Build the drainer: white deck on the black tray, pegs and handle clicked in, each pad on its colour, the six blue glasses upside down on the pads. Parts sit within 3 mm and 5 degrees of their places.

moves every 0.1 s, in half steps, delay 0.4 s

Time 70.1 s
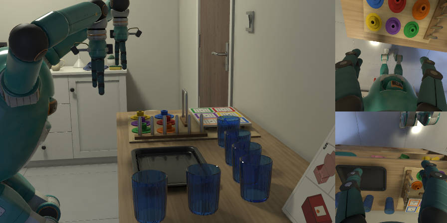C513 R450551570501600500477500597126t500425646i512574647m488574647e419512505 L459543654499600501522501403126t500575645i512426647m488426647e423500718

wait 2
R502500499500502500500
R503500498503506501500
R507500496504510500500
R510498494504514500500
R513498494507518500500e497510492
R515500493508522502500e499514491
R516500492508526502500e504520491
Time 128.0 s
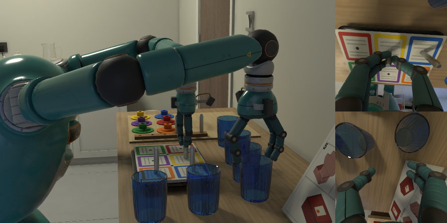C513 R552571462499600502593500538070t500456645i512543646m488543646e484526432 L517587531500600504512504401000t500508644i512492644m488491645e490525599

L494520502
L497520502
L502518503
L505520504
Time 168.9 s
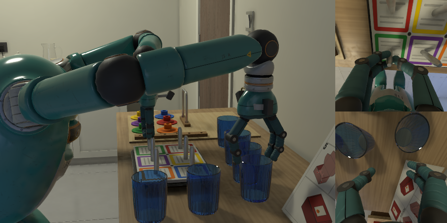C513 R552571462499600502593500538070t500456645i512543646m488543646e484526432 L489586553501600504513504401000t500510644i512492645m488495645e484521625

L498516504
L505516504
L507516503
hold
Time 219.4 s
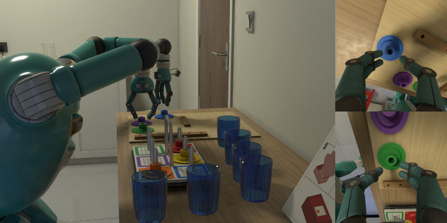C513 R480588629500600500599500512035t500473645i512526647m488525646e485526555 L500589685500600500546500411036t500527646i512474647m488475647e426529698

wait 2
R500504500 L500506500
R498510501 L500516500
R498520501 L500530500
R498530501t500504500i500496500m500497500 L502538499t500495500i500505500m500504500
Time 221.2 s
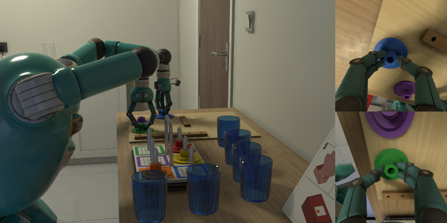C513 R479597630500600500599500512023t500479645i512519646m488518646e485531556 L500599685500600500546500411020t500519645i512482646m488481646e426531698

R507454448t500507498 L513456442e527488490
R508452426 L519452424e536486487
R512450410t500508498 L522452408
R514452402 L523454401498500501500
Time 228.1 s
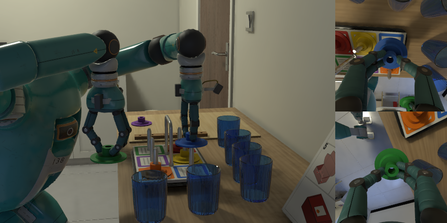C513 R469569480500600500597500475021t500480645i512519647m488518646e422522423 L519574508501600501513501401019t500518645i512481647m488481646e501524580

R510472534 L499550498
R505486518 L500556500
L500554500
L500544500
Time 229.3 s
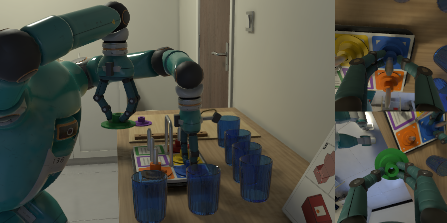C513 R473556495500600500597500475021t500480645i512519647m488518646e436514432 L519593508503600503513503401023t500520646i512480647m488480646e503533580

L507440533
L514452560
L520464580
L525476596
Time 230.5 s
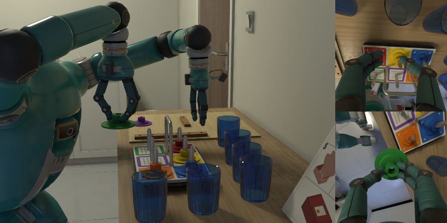C513 R473556495500600500597500475021t500480645i512519647m488518646e436514432 L529572548503600502513501401037t500528646i512473647m488473647e506522619

L527502611e469502581
L528504608498500501500
L526506609
L527510611
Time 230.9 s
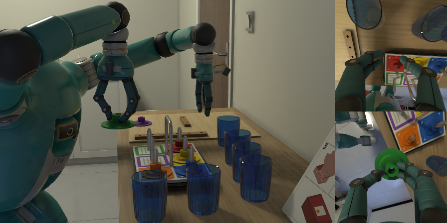C513 R473556495500600500597500475021t500480645i512519647m488518646e436514432 L535571572502600502513501401037t500528646i512473647m488473647e502524638

L527512611
L526514609501500502500
L527516606
L524516598
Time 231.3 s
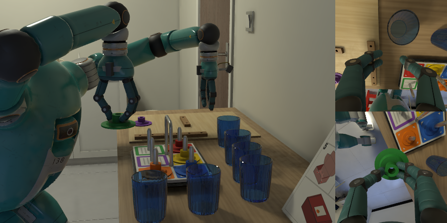C513 R473556495500600500597500475021t500480645i512519647m488518646e436514432 L541572596501600500513500401037t500528646i512473647m488473647e494525654

L522514588500500500500e473500529
L517512568
L512508545
L507506522500500500500
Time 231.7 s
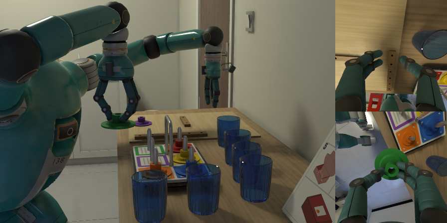C513 R473556495500600500597500475021t500480645i512519647m488518646e436514432 L546576619500600500512500401037t500528646i512473647m488473647e487528664

hold
hold
hold
hold
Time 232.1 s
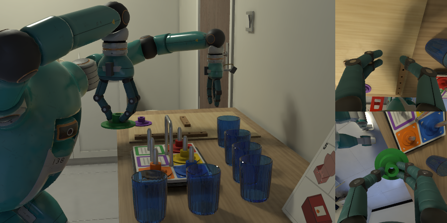C513 R473556495500600500597500475021t500480645i512519647m488518646e436514432 L549578629500600500512500401037t500528646i512473647m488473647e484528667

B500500501
B499504509
B498511524
B497519542
B495525555
B494529564
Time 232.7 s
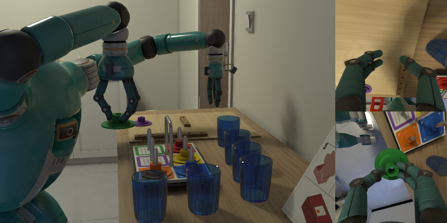C513 R473556495500600500597500475021t500480645i512519647m488518646e437514433 L549578630500600500513500401037t500528646i512473647m488473647e483528668

B493530568
B493530567
B494527560
B496522549
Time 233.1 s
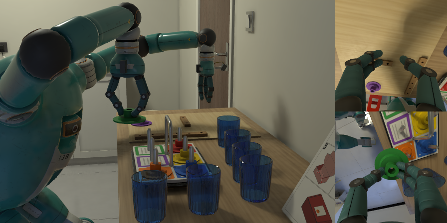C513 R482556516500600500599500488021t500480645i512519647m488518646e456514451 L539578659500600500526500403037t500528646i512473647m488473647e466528691

R501500497 B497515535
B498507517
hold
hold
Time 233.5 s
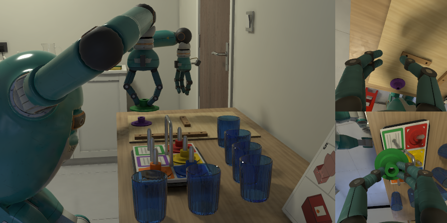C513 R488556547500600500600500508021t500480645i512519647m488518646e475514477 L517578698500600500544500410037t500528646i512473647m488473647e441528714

hold
hold
hold
hold
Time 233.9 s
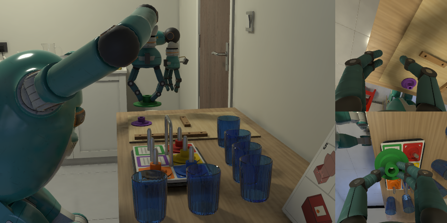C513 R488556554500600500599500512021t500480645i512519647m488518646e477514481 L510578706500600500548500412037t500528646i512473647m488473647e437528717

hold
R500512500
R501528502
R501546502
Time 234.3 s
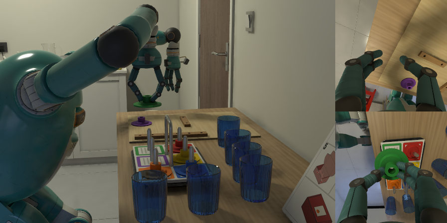C513 R489556553500600500599500512021t500480645i512519647m488518646e477514481 L511578706500600500548500412037t500528646i512473647m488473647e437528717

R500560500
R503560501
R501550502
R501530502
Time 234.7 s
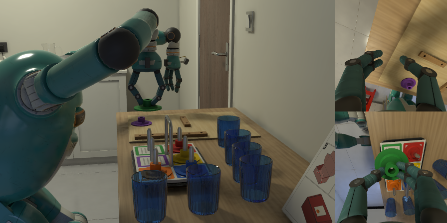C513 R489561554500600500599500512021t500480645i512519647m488518646e478516481 L511578706500600500548500412037t500528646i512473647m488473647e437528717

R500512500
hold
R500500500
R500500500
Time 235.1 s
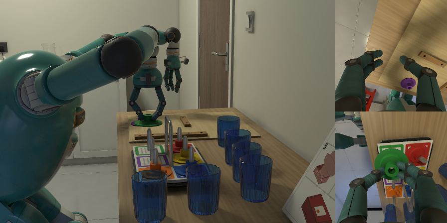C513 R489571554500600500599500512021t500480645i512519647m488518646e479520480 L511578706500600500548500412037t500528646i512473647m488473647e437528717

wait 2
R500500500
R500502500
R500506500502500499500
R502510499
R501518497502500499500
R499528498502500499500
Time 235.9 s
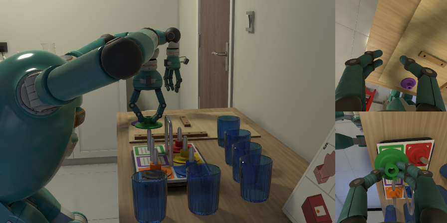C513 R489572554500600500599500512021t500480645i512519647m488518646e479521480 L511578706500600500548500412037t500528646i512473647m488473647e437528717

R500542500
R500550500
R499556498e503514498
R499554498
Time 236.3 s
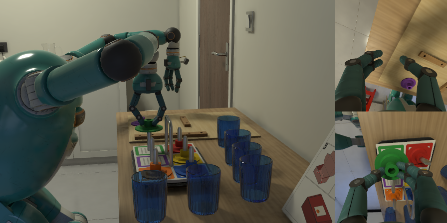C513 R489575554501600501599499512021t500480645i512519647m488518646e479522479 L511578706500600500548500412037t500528646i512473647m488473647e437528717

R499544498t500508497
R499532498t500506497i500492497m500497499
R500518500t500502499i500497499m500499500
R500504500t500499500i500501500m500501500
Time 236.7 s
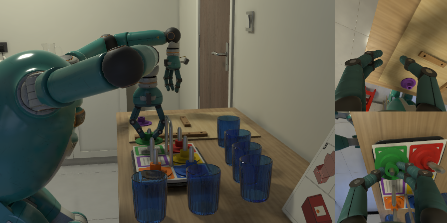C513 R489588553501600502599499512021t500480645i512519647m488518646e480526478 L511578706500600500548500412037t500528646i512473647m488473647e437528717

R500490500t500498500i500502500m500502500
R500476500t500497500i500503500m500504500
R500458500t500496500i500504500m500505500
R500444504500498500500t500494500i500506500m500507500
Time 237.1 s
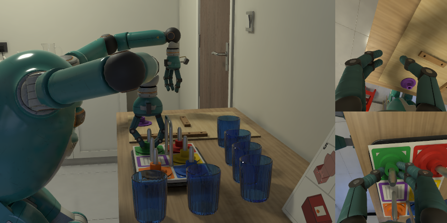C513 R489592553501600502599499512023t500479645i512520647m488518646e481528478 L511578706500600500548500412037t500528646i512473647m488473647e437528717

R499442517500496500500
R495448536500492500500t500499500i500501500m500502500
R493462564500486500500
R491476586500480500500t500501500e548478583
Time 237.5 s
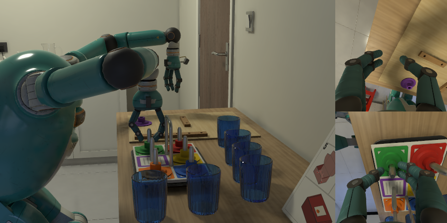C513 R489584554501600502599499512032t500475645i512524647m488523646e480525478 L511578706500600500548500412037t500528646i512473647m488473647e437528717

R489490602500478500500
R488498609500476500500
R488502612500476500500
R486504613500476500500
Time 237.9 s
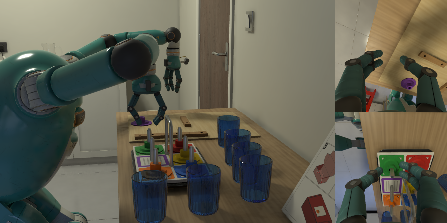C513 R488575566501600502597499522035t500473645i512526647m488526646e487520490 L511578706500600500548500412037t500528646i512473647m488473647e437528717

R485508611500476500500e521500617
R487510610500474500500e510498614
R488514612502474499500
R488516612502476499500
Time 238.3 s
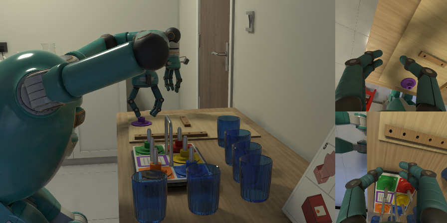C513 R485575590500600501592499539035t500473645i512525647m488525646e496520515 L511578706500600500548500412037t500528646i512473647m488473647e437528717

R487518610502476499500
R487522610502476499500
R487526610500476500500e472516605
R487526607500476500500
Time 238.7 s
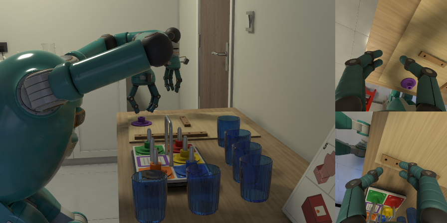C513 R482578614500600500583500556035t500473645i512525647m488525646e497521540 L511578706500600500548500412037t500528646i512473647m488473647e437528717

R489526602502478499500
R489528595502480499500
R491524576502484499500
R494518554502488499500
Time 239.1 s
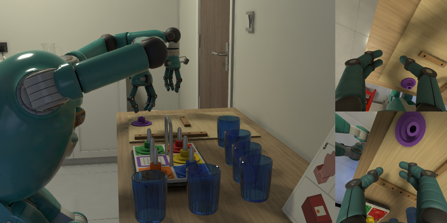C513 R479583638500600499572501570035t500473645i512525647m488525646e491525564 L511578706500600500548500412037t500528646i512473647m488473647e437528717

R499508529503492501500
R500502512
hold
hold
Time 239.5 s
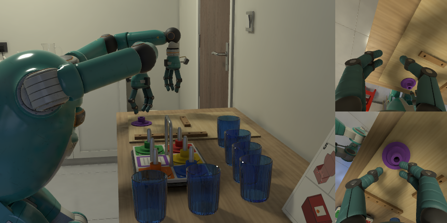C513 R477588654500600499563501578035t500473645i512525647m488525646e482531580 L510578706500600500548500412037t500528646i512473647m488473647e437528717

hold
hold
hold
R501504502
R501510502
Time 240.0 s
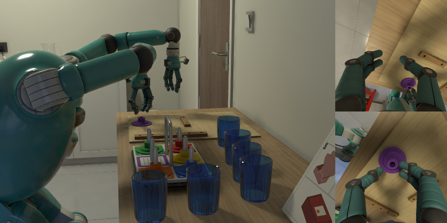C513 R477589656500600500561500579035t500473645i512525647m488525646e482531581 L511578706500600500548500412037t500528646i512473647m488473647e437528717

R501520502
R501528502t500504500i500495500m500496500
R501532502e499510503
R501532502t500504500i500494500m500496500
R498524501t500504500i500494500m500496500
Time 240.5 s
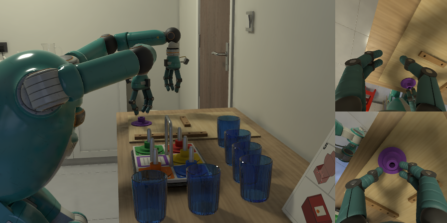C513 R477590656500600500561500579035t500473645i512525647m488525646e482532581 L510578706500600500548500412037t500528646i512473647m488473647e437528717

R500514500t500504500i500494500m500496500
R500504500t500499500i500499499m500496500
R500502500t500499500i500500499m500496500
Rm500496500
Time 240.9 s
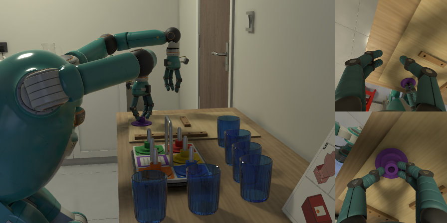C513 R477597656500600500561500579025t500478645i512520647m488521646e482535581 L510578706500600500548500412037t500528646i512473647m488473647e437528717

R500500500t500504499i500497499m500499500
R500492500t500509498i500493499m500497499
R499484498t500513496i500490498m500494498
R499474487500498500500t500512496i500490497m500493497
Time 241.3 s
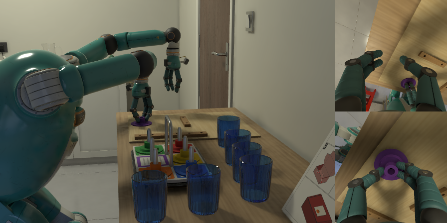C513 R477598656500600500561500579024t500477646i512519646m488517646e482536581 L510578706500600500548500412037t500528646i512473647m488473647e437528717

R496466472500496500500t500512496i500489496m500491497
R494462449500492500500
R490462428500488500500
R487464409500484500500m500493498e542470417
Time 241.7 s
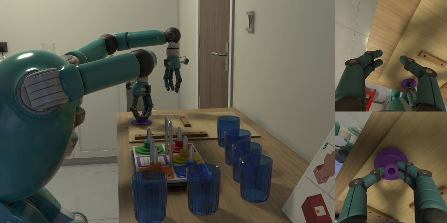C513 R477595655500600500561500579021t500480645i512518647m488517646e482534580 L511578706500600500548500412037t500528646i512473647m488473647e437528717

R487466397500482500500e540470406
R490468390498482501500e535476405
R492470389498480501500e528478402
R496474389498480501500
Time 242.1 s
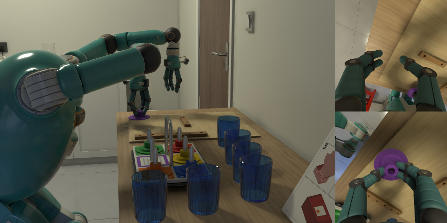C513 R475587641500600501554499584020t500480645i512518647m488516646e490528567 L511578706500600500548500412037t500528646i512473647m488473647e437528717

R499476390498480501500
R501476388498480501500
R503478389498480501500
R505480388498482501500
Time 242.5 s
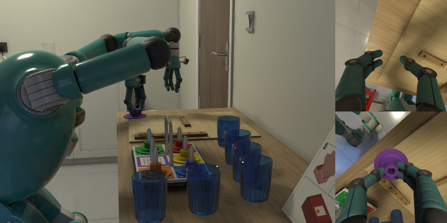C513 R473580617501600501541499591020t500480645i512518647m488516646e497523545 L511578706500600500548500412037t500528646i512473647m488473647e437528717

R509482390498482501500e485494386
R512482388498480501500
R515482389498480501500
R519484391498480501500
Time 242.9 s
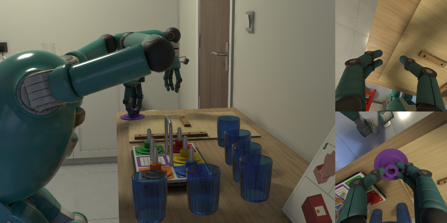C513 R474576596501600501529499596020t500480645i512518647m488516646e498523528 L511578706500600500548500412037t500528646i512473647m488473647e437528717

R524486392498480501500
R529490392500480500500
R532494393499480498500
R530498394497480499500e416504404
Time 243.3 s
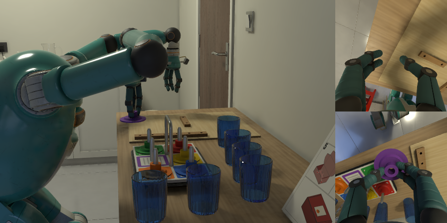C513 R477572569500600501514499599020t500480645i512518647m488516646e491524496 L511578706500600500548500412037t500528646i512473647m488473647e437528717

R529500396498482501500
R524504407500484500500
R519506424499486498500
R511506450499490498500
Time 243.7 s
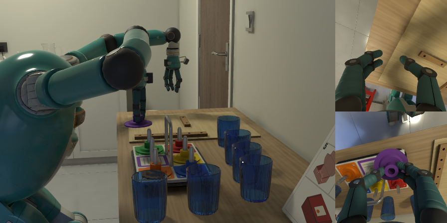C513 R483571549500600501501499600020t500480645i512518647m488516646e480526478 L511578706500600500548500412037t500528646i512473647m488473647e437528717

R508506471499494498500
R504504488
hold
hold
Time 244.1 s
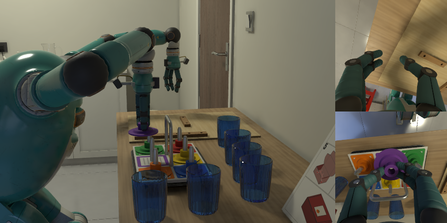C513 R487572530500600501489499599020t500480645i512518647m488516646e460527461 L510577706500600500548500412037t500528646i512473647m488473647e437528717

hold
hold
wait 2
R503500501
R506500501501500502500
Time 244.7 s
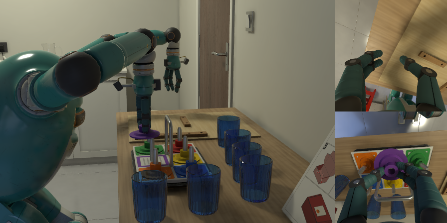C513 R488572528500600500488500599020t500480645i512518647m488516646e458527461 L511578706500600500548500412037t500528646i512473647m488473647e437528717

R508502502499500503500
R514504503499500503500
R517504504
R517506504501500502500
R514510503501500502500
R511516503499500503500i500488496
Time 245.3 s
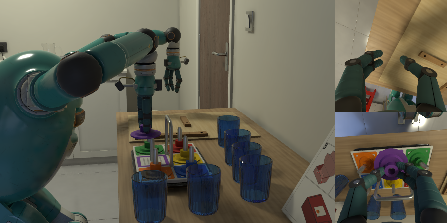C513 R489572529499600500488500599020t500480645i512518647m488516646e460527462 L511578706500600500548500412037t500528646i512473647m488473647e437528717

R508528502
R504540502
R500550500
R499556498
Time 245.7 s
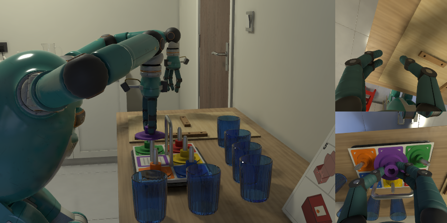C513 R493574529498600500488499599020t500480645i512518647m488516646e463528463 L511578706500600500548500412037t500528646i512473647m488473647e437528717

R500554500
R500544500
R498530501
R500516500t500509497i500491497m500495498
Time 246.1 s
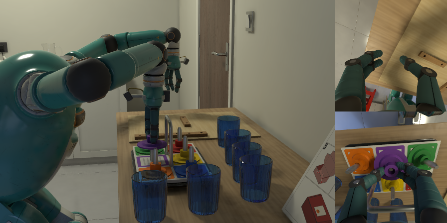C513 R493584530497600500488500599020t500480645i512518647m488516646e463531462 L511578706500600500548500412037t500528646i512473647m488473647e437528717

R500502500t500503499i500497499m500498499
R500492500t500499500i500501500m500501500
R500474500t500498500i500502500m500502500
R502458499t500497500i500503500m500503500e496482500
